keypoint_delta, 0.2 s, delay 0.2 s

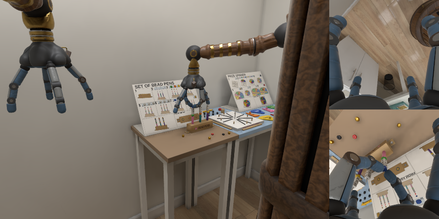R 148 281 989, 0 100 0, -61 0 79, 8, tips 0 -14 163, 127 0 171, 0 13 163, -127 0 171. L -359 135 587, 0 100 0, 79 0 62, 195, tips 0 110 179, 110 0 179, 0 -110 179, -110 0 179. Base. Camera 1225, -1 28 96, 100 2 0

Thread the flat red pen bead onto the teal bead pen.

R500500500508500490492500511t500495500i515500490m500508500r485500490 L500500500 B500500500
